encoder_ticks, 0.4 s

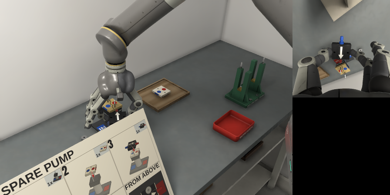R joints 9 44 -1 90 -14 54 -49, 657 -103 150, 0 -1 -100, 91 42 0, 53, tips 0 -40 176, 30 96 176, 0 36 178, -30 95 176. Torso joints 833. Base. Camera 346 670 803, 22 -79 -57, -96 -29 3
2148,2545,2036,3075,1893,2659,1488,53,0,-40,176,30,96,176,0,36,178,-30,95,176,833,0,0,2048

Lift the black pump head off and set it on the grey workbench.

2181,2621,2055,3125,1917,2510,1476,38,0,-31,174,30,96,176,0,23,175,-30,95,177,833,0,0,2048
